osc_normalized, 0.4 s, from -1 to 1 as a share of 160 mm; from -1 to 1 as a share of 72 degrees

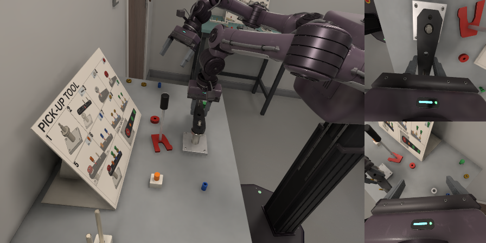R 570 -284 208, 48 39 -79, 63 -78 0, 110. L 475 -76 98, -2 -10 -99, 99 -14 0, 38. Base. Camera 684 591 584, -18 -77 -62, -98 11 14

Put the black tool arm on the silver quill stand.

[0.000, 0.000, 0.000, 0.000, 0.000, 0.000, -1.00, 0.001, 0.000, -0.074, 0.000, 0.000, 0.000, 1.00, 0.000, 0.000, 0.000]
